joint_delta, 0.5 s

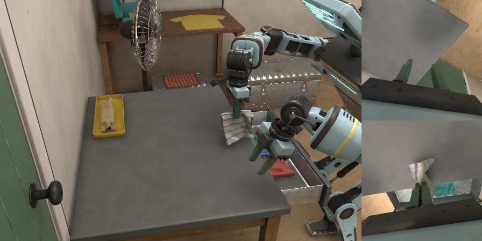R joints 143 0 -98 56 -71 91 -126, 609 19 894, -1 4 -100, 2 -100 -4, 4. L joints 123 52 -68 94 80 -87 -128, 632 305 891, 37 -12 -92, -17 96 -20, 45. Torso joints 252. Base. Camera 982 1066 1554, -13 -84 -53, -99 17 -2

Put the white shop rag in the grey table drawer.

R527553509682528447631500 L501500500500500499500500 B500500500
